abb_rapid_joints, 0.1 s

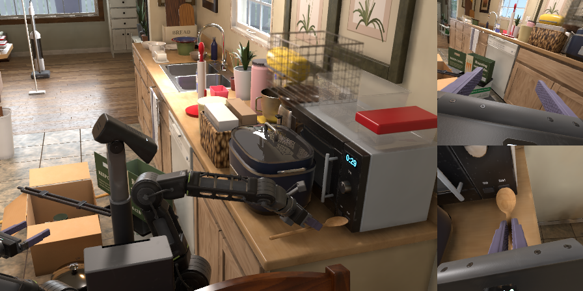R joints 111 -50 4 127 40 41 139, 72 -612 974, 11 -76 -64, -99 -14 0, 10. L joints -54 -31 -90 127 52 54 53, 464 287 869, 69 -72 -7, -71 -70 5, 110. Torso joints 316. Camera -1059 48 1804, 88 -26 -40, -28 -96 0
T_ROB_R: MoveAbsJ [110.8,-49.7,3.9,127.0,39.7,40.5,138.9], vmax, fine, tool0;
T_ROB_R: g_MoveTo 9.8;
T_ROB_L: MoveAbsJ [-54.0,-31.0,-90.0,126.6,52.5,53.8,52.9], vmax, fine, tool0;
T_ROB_L: g_MoveTo 110.0;
Set_torso [315.7];

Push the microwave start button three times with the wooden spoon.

T_ROB_R: MoveAbsJ [110.6,-50.8,3.6,127.9,39.8,40.4,138.8], vmax, fine, tool0;
T_ROB_R: g_MoveTo 0.1;
